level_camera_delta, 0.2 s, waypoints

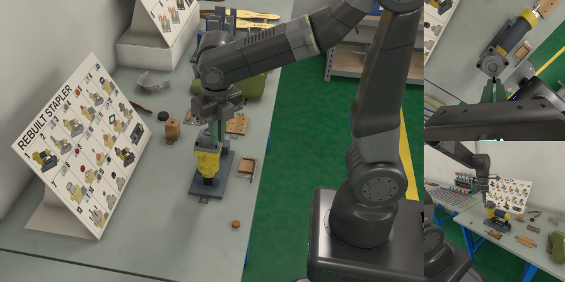R 17 680 867, 2 100 1, 84 -2 55, 7. Base. Camera 1673, 0 62 78, 100 -1 0

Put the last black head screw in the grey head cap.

R500508500500500500493
